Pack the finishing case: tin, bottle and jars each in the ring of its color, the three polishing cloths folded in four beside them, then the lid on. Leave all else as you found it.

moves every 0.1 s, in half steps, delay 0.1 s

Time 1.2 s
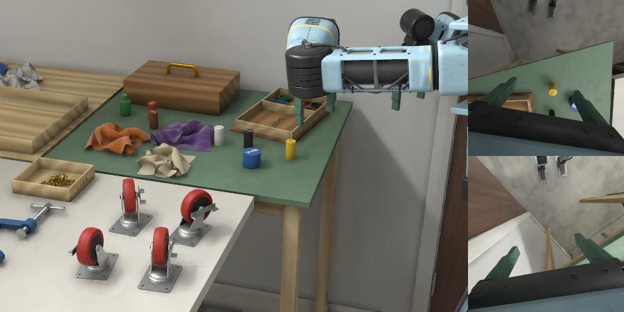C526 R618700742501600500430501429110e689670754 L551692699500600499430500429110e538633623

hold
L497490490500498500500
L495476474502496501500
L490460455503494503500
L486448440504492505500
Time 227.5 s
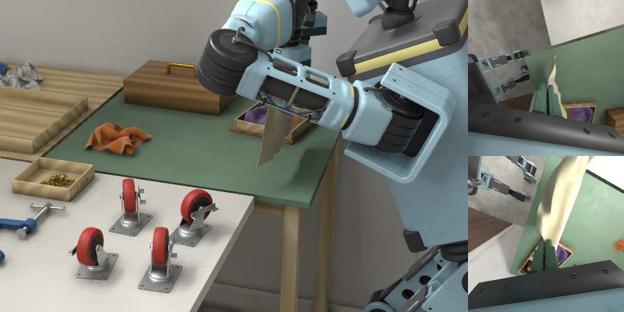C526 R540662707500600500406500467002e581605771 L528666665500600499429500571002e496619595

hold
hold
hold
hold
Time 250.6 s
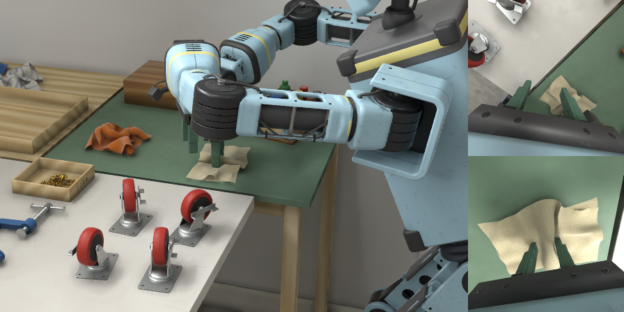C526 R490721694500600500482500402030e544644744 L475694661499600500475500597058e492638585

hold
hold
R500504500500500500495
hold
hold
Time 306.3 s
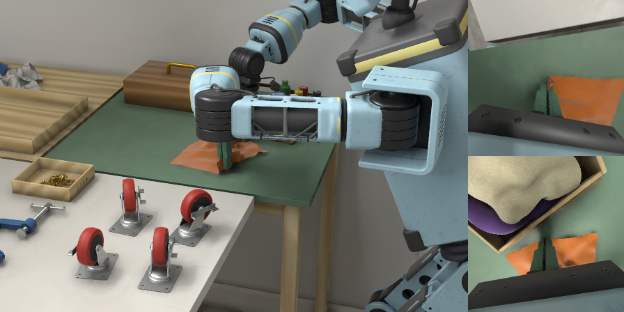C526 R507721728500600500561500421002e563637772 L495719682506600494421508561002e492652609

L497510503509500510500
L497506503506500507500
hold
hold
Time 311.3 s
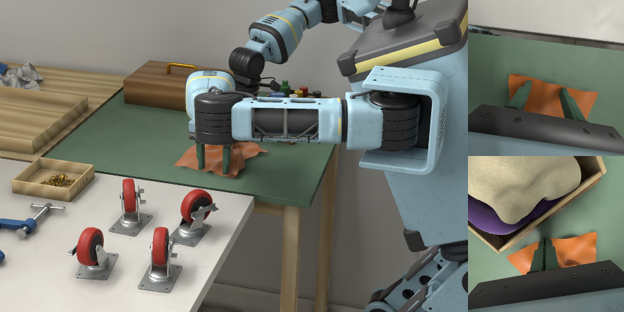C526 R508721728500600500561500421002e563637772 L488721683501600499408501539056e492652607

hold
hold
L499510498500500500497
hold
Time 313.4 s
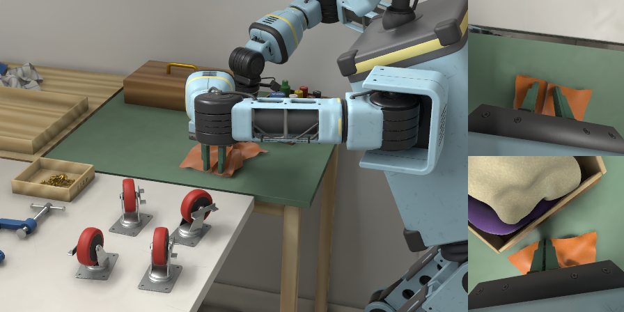C526 R508721728500600500561500421002e563637772 L488721683501600499408501539029e492653607

hold
L499512498499500502495
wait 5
L498506499500500500505
L498498499
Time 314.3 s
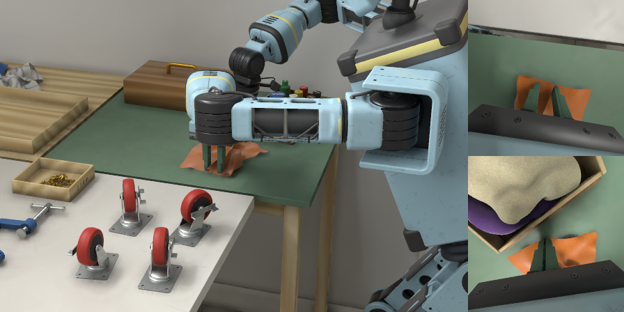C526 R508721728500600500561500421002e563637772 L488721683501600499408501539024e492652607

L498496501
L500496500500500500495
L500498500500500500489
L500498500
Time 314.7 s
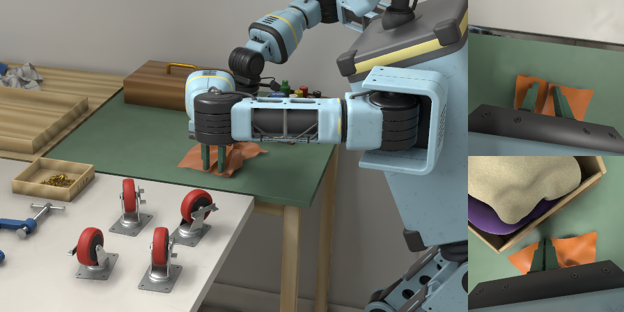C526 R508721728500600500561500421002e563637772 L488721683501600499408501539028e492652607

L500500500500502500492
hold
hold
L500500500500498500495
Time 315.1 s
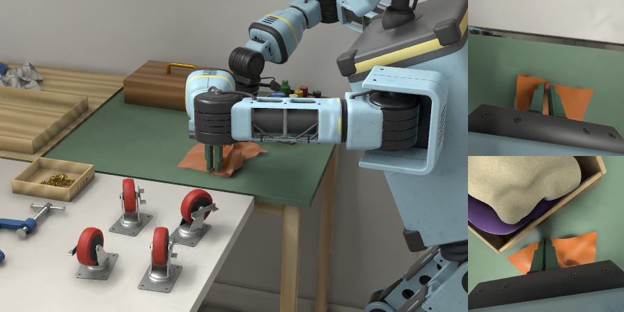C526 R508721728500600500561500421002e563637772 L488721682501600499408501540010e492652607

L500500500500498500495
hold
hold
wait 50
R498494501500494500500 L498488501
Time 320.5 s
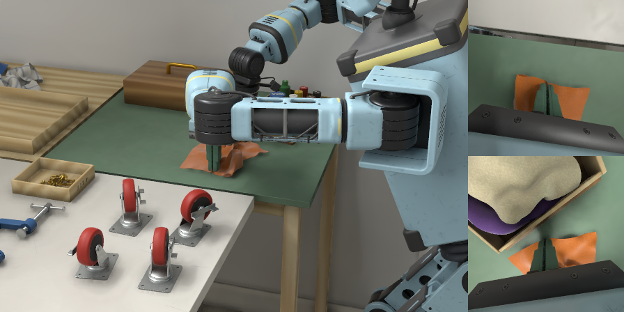C526 R508721728500600500561500421002e563637772 L488721682501600499408501539002e492652607

R496480499500488500500 L496476499e499480498
R495464497500484500500 L495462497
R493456498500480500500 L496454495501500502500
R491454496500478500500 L494452493
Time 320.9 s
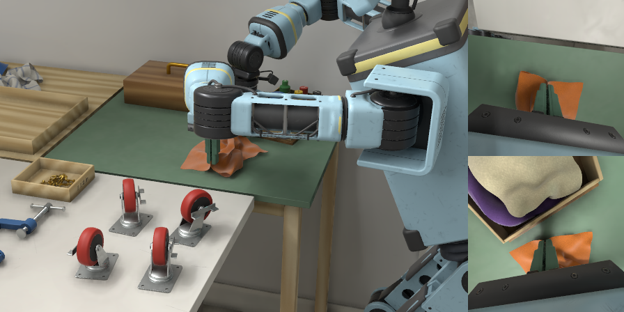C526 R507716728500600500568500427002e564635772 L487714682500600499408501539002e492649606

R488452495500476500500 L492452492500498500500
R484454494500476500500 L491452490500496500500
R480458495500476500500e492480488 L491452490500496500500
R480460495500476500500e489480484 L488452487500494500500e501468487
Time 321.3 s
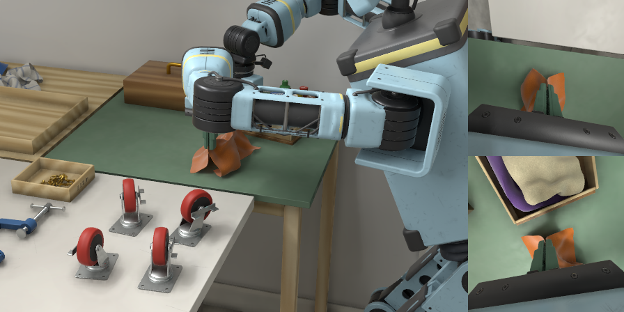C526 R504706727500600500580500440002e564631771 L486703680500600500407500537002e492644604

R478460496500476500500 L486454485500492500500e501470489
R478458494500474500500 L486454485500492500500
R478462494500474500500 L488456485500492500500
R478462494502476499500 L486454485500492500500
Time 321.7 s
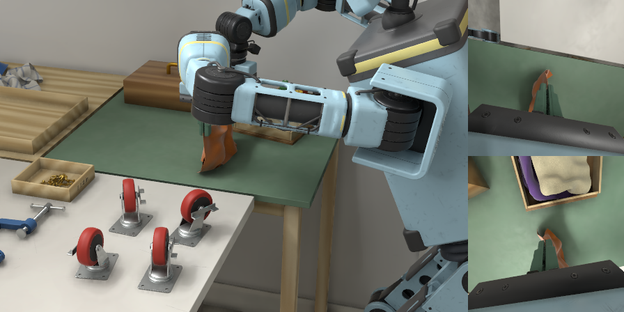C526 R499697726500600500590500457002e562628768 L483693677500600500405500532002e492638601

R478462494500478500500 L488456485498492501500
R482470496500482500500 L491464488500494500500
R489480499501488502500 L492476494500496500500
R493490498501494502500 L495490497
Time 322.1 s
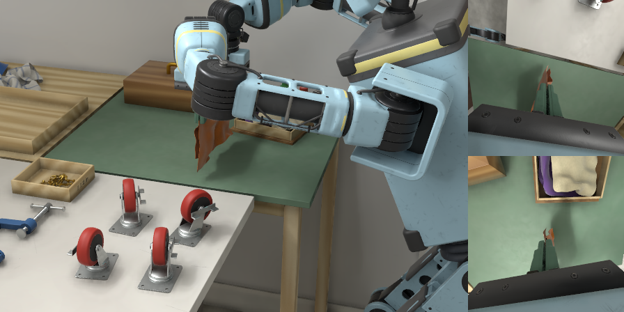C526 R494689725500600500596500471002e560626765 L480684674500600500404500527002e492634598

R498496499500498500500
R500500500
L500500500
hold
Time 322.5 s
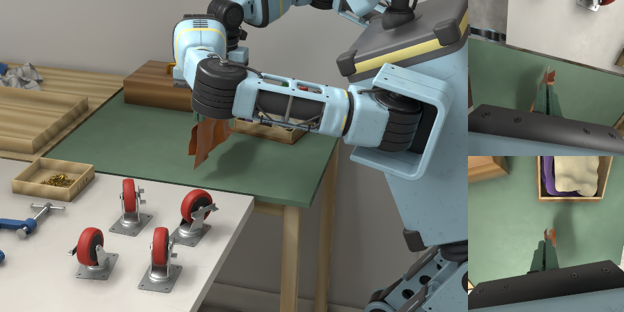C526 R494688724500600500596500473002e559625764 L480684674499600499404500527002e492633598

hold
hold
hold
hold
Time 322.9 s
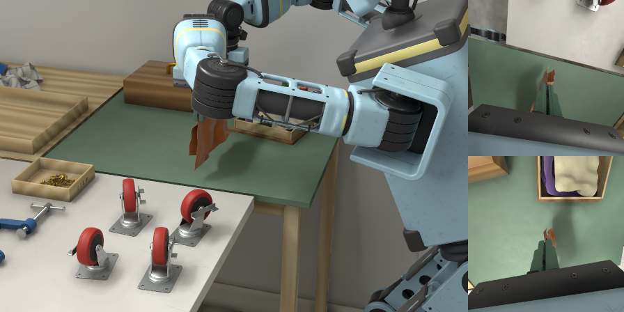C526 R494689724500600500596500473002e559626764 L480684674499600499404500527002e492633598

hold
hold
hold
R502508499501500502500 L504508499501500502500
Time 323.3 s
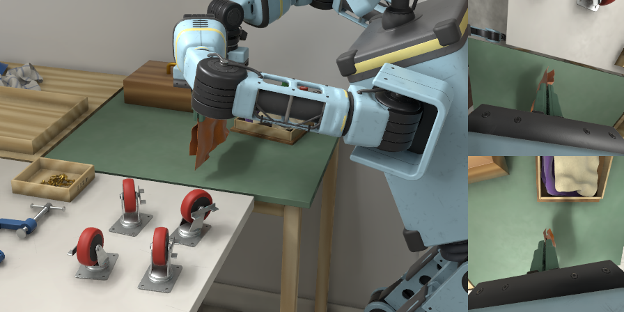C526 R494689724500600500596500473002e559626764 L480684674499600499404500527002e492633598

R504516499502500506500 L508518498502500506500
R508526498502500508500 L509528495503498510500
R510530497503498510500e511500511 L512532497503498512500e499506482
R512532497503500512500 L515532496504500514500e500502484
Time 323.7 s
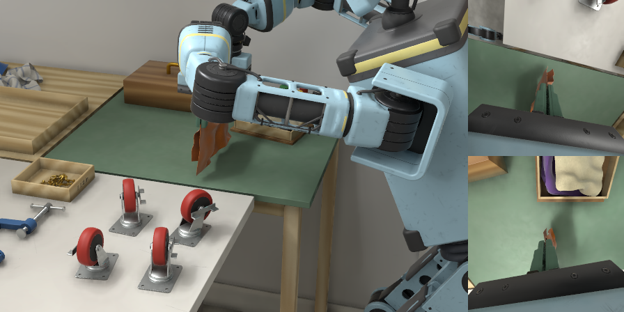C526 R495693724496600501596505473002e560627766 L482688673494600500404494526002e492635596

R514528496504500514500 L519530495504500514500
R517528495504500514500 L523528494504500514500
R519528495503500512500 L525528493503500512500
R519524495503500512500 L527524493505500511500
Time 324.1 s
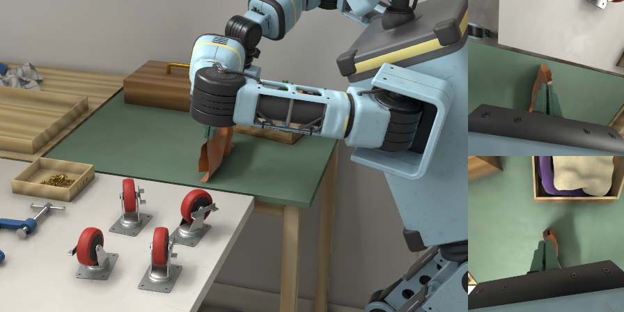C526 R498699723486599504595515473002e563627769 L486695672484599503405483526002e492636593

R519522495504500514500 L527524493506500513500
R521522494504500514500 L525526493504500514500
R521524494503500512500 L525526493501500512500
R522524496503500512500 L525526493503500512500
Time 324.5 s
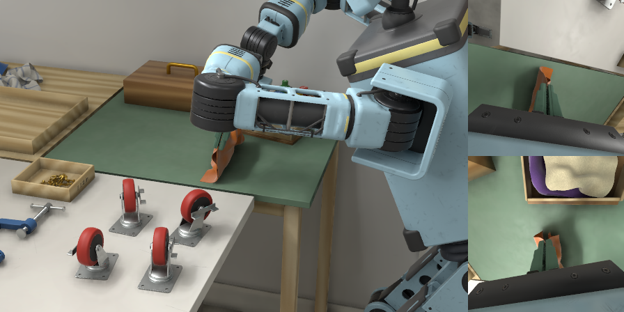C526 R503704722476597507593525474002e566628772 L492700671474596506407473525002e492638591

R521522494504500514500 L523526494503500512500
R521522494504500514500 L523526494503500512500
R521522494504500514500 L525528493503500512500e498506509
R523522494504500514500e501506504 L525528493503500512500
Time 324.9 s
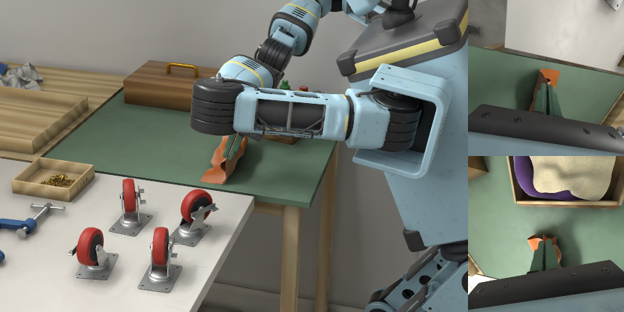C526 R508709721466594509590535475002e567629774 L497706669466593509410465524002e492640592

R523522494503500512500 L525524493503500512500
R523520494503500512500 L525524493503500510500
R523522494503500510500 L525528493503500510500
R525520493503500510500 L525526493503500510500
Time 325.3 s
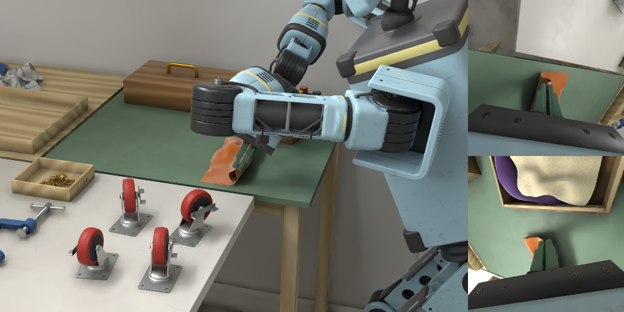C526 R513714719458590511587544476002e568632775 L503712668458590511413456523002e491642595

R525518493505500509500 L527526493503500510500
R525518493503500510500 L529524492503500510500
R525518493503500510500 L527524493502500508500
R522514496 L521518494502500506500
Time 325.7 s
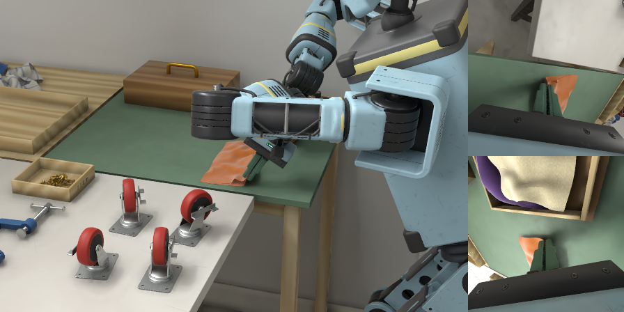C526 R518718718451586513583551477002e567636776 L509718666451586513417450523002e491647599

R514508496501500504500 L515512496501500504500
R508504498
L502502499
R500502500
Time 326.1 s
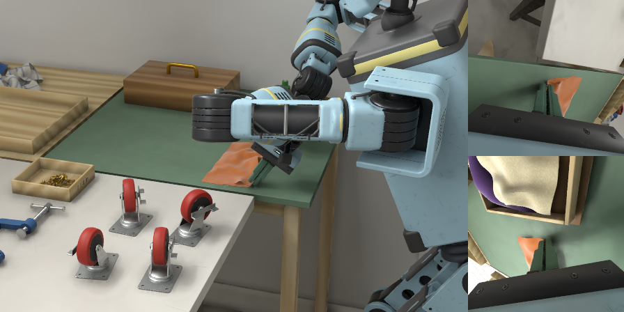C526 R521720717449585514581553477002e567639776 L512720665449585513418447522002e491650602

hold
R500500500500500500515 L500498500500500500514
R496498501500500500514 L496496501
R492498502 L490494503
R494500502
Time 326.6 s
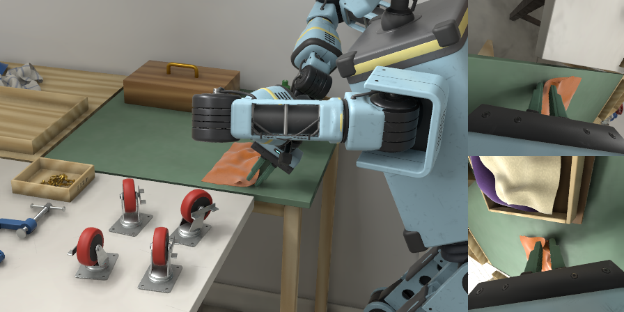C526 R521719717449585514581553477016e567638776 L511719665449585514418447522016e491650602

L496498501
hold
R498500501
hold
hold
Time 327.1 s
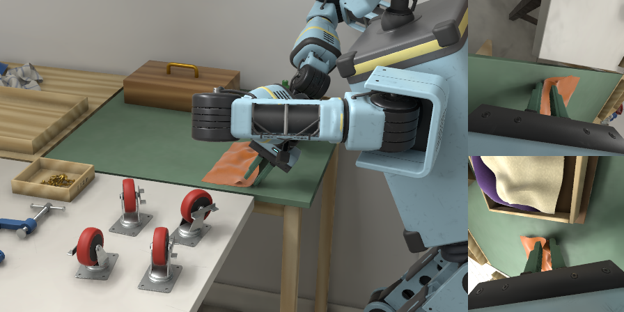C526 R520719717449585514582553477016e567638776 L510719665449585513418447522016e491649601

R508492498500500500503 L508494498500500500503
R517480495500500500510 L514486496500500500510
R525466493499500496500 L517478495499500496500
R527460493498502492506e511462501 L517472495498500492505
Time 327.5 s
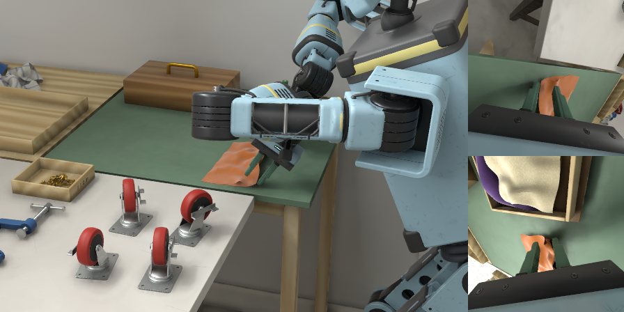C526 R523716716449585514582553477026e568637776 L512717665450585513418448522026e491649601

R519462495495504483500 L507472496494500487500
R507464496491508475505 L498476499493500481504
R498470499488510472500 L492480500494500479500
R491472498489512474504 L490480503496500478503
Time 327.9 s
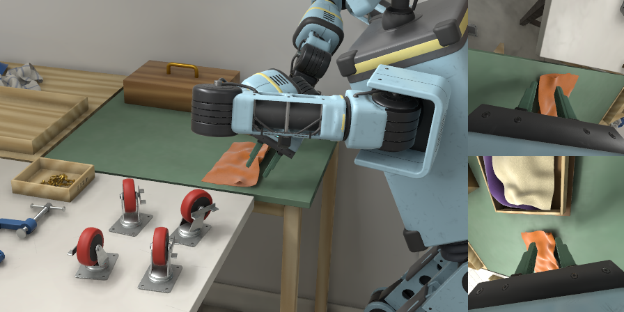C526 R526707715462592511587539471037e571629776 L513711664460591510412458524035e491644599

R489476499489516476500 L486482504494500479500
R485480500488518478503 L484484502494500479503e501486479
R482484501489522482500e492492492 L480490503494500479500e501490481
R480486501491524484500 L475494507494500479500
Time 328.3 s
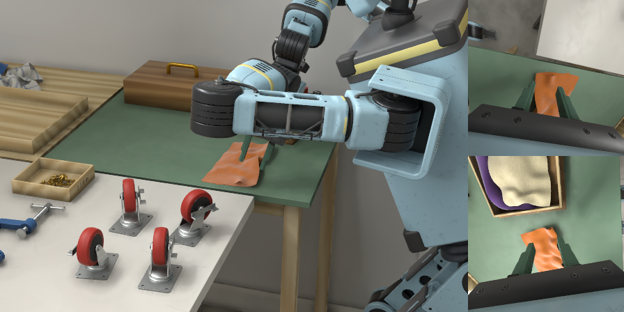C526 R523702715480598506588520457044e571626776 L510707665475597506407475525041e491642593

R477486500492526486500 L471498506495500481500
R480492501492526486505 L469506506495500481500
R478488502494526487500 L467504507495500481500
R480488501494526487500 L469504506495500483503
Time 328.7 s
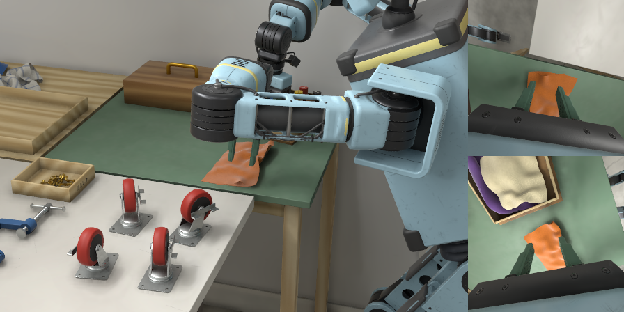C526 R518700716493600503579508439049e568625773 L504707666491600502404490526041e491643591

R484492500493520489500 L474504505496500486500
R488494501496514493500 L483502505498502492500
L490500503499500496500
R498500501500502500500 L498500501
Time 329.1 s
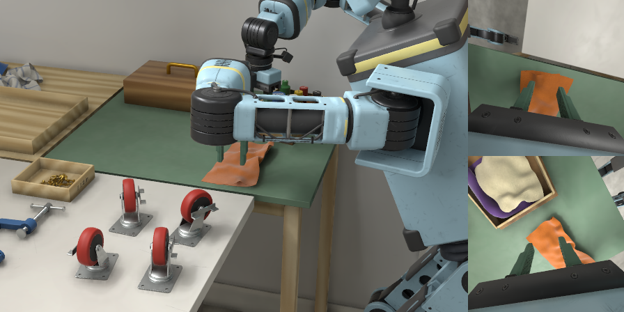C526 R515698716500600500570500429049e566626771 L499708668500600499404500527044e491644591

hold
hold
R503504497500508500500 L504502501500500500503
R505508495500516500500 L508504500500500500494
R507512494500524500500 L510506499
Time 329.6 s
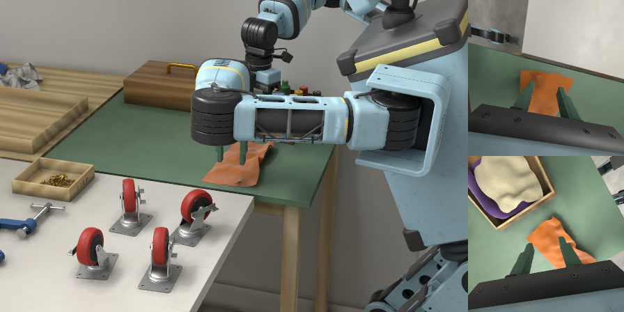C526 R515698716500600500568500427049e566626771 L499708668500600499403500526047e491645591

R507514494500530500500e496496495 L512508499500500500495
R508514492500532500500e496492493 L514510498
R508514492500532500500 L514510498500500500497
R508514492500534500500 L514508498
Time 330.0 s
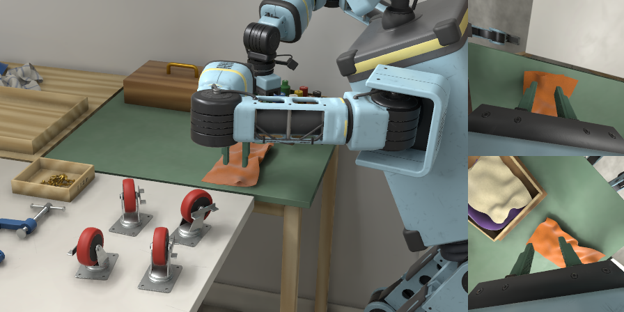C526 R517701714500600500551500414049e565626770 L502710667500600499403500526035e491646591

R509514494500534500500 L514508498500500500496
R509514494500532500500 L514510498
R508516492500532500500 L514510498500500500497e501498502
R508516492500532500500 L512510499
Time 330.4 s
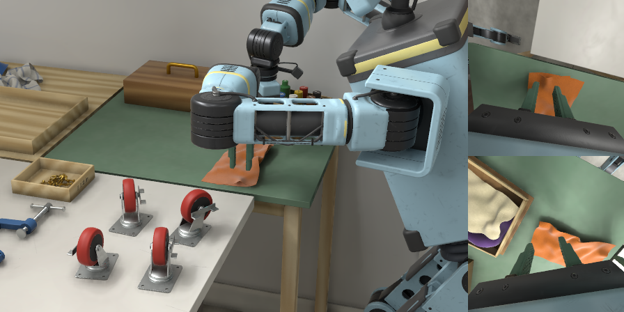C526 R518704712500600500528500404049e564626770 L505712667500600499403500526028e491647592

R508514492500532500500 L510510499
R508516492500532500500 L510514499
R508516492500532500500 L506514500
R508516492500532500500 L504516499
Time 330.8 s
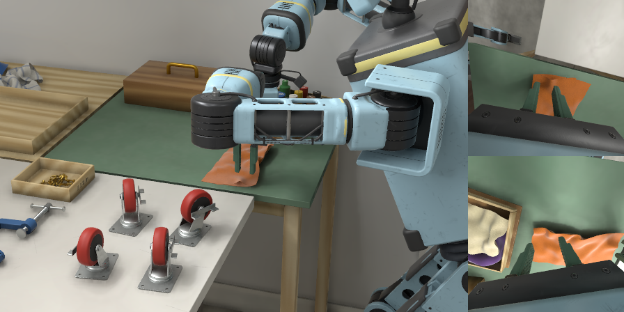C526 R520708711500600500503500400049e563627769 L507714667500600499403500526025e491647592

R509516494500532500500e497498497 L502518499500500500503
R511524493500530500500e495502497 L500518500
R511532493498524501500e493510496 L500516500500500500496
R509540495500512500500 L500516500
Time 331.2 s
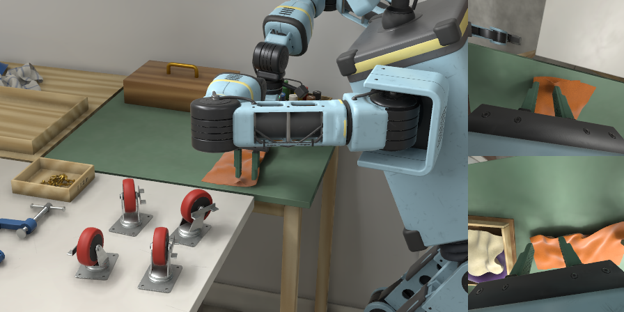C526 R522712709500600500479500402049e562628768 L508718667500600499403500526028e491650593

R507542496500504500500 L500514500
R506534498 L500512500
R502524499 L500510500
hold
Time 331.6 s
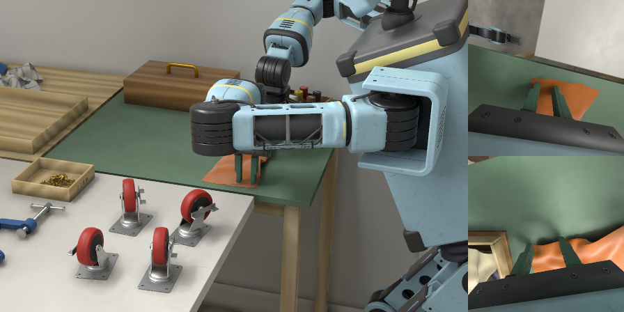C526 R524720708500600500473500404049e560632767 L508721667500600499403500526024e491652593

hold
hold
L496504501500500500506
L492504502500500500513
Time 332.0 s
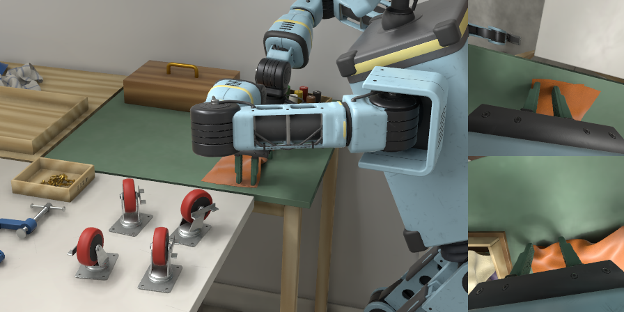C526 R524721708500600501473500404049e560632767 L508721667500600499403500526024e491652593

L492502502
L494504502500500500508
L490504503
L490502501500500500506
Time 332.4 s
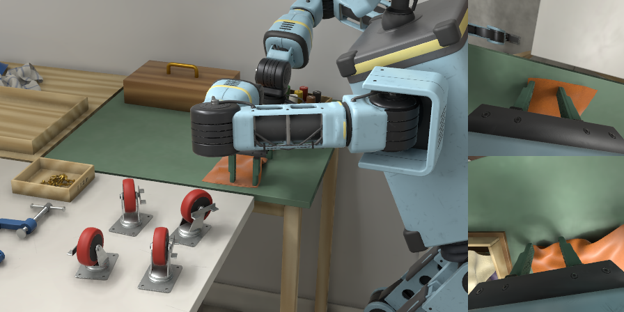C526 R524721708500600501473501404049e560632767 L506721667500600499403500526045e491652593

L490504501
L492504502500500500507
L492502502
L492502502
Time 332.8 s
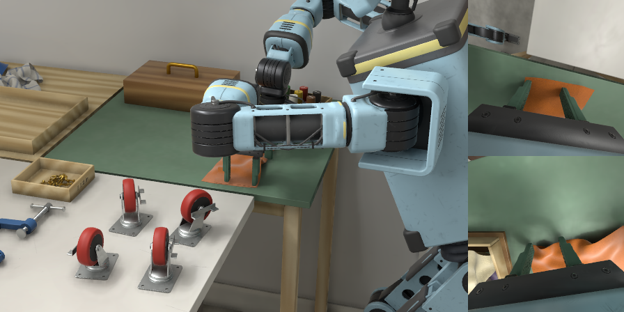C526 R524721708500600501473501404049e560632767 L505721668500600499403500526057e491652593

hold
hold
hold
R502494499 L498488501e501486502
R504478499498500499505 L498472499
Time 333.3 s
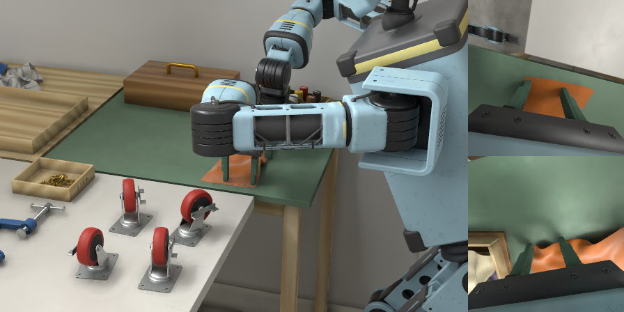C526 R524721708500600501473501404049e560632767 L504721668500600499403500526057e491652593

R496460495 L496456493
R488452487500500500508 L494448485
R474454480 L492446477
R462462475500498500507 L488450472
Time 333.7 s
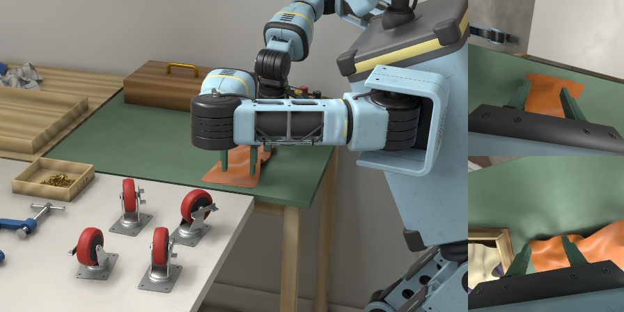C526 R523714707500600500473500404062e561629767 L503713666500600500403500526057e491647591

R457472470 L485452469
R458480466500500500505e471494462 L485452469
R457488464e470496458 L485452469
R458494462e470502456 L488454470
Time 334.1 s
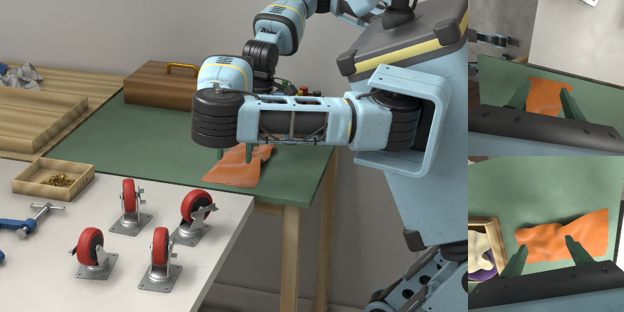C526 R514707700500600500473500404074e556627760 L500702660500600500403500526057e492641583

R469500469e474506466 L491464475
R478500479 L491474484
R489500491 L496488493
R497500497500500500505
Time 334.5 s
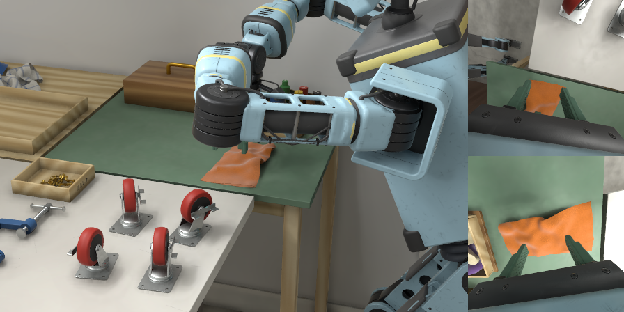C526 R507706694500600500473500404074e550627752 L498693654500600500403500526057e494638577

hold
R500500500500500500497
L500500500
hold
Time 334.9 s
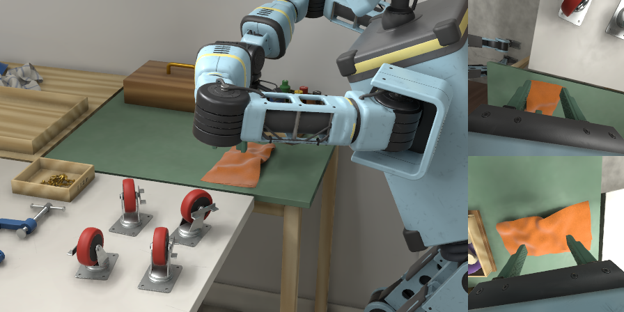C526 R507706693500600500473500404076e550627752 L498693654500600500403500526057e494638577

hold
R501512502
R499524502
R499536504500502500500
R499544504
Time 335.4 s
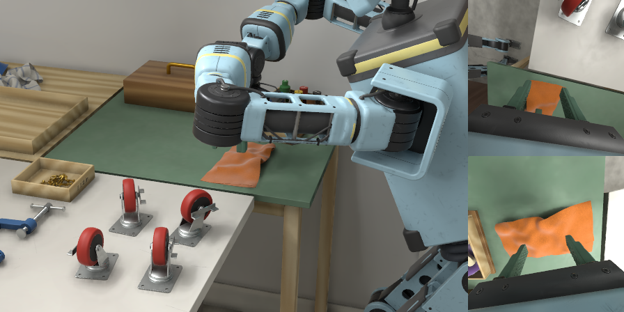C526 R507709693500600500473500404076e550629752 L498693654500600499403500526057e494638577

R501550504
R501548502e492522494
R500538500
R500524500
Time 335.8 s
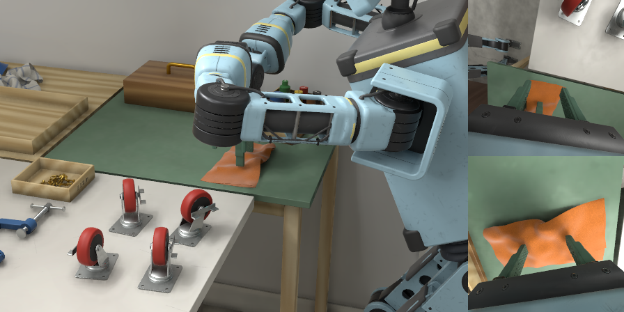C526 R507719694500600500472500404076e548634751 L498693654500600499403500526057e494638577

R500512500
hold
R500508500500500500500
hold
R500508500500500500494
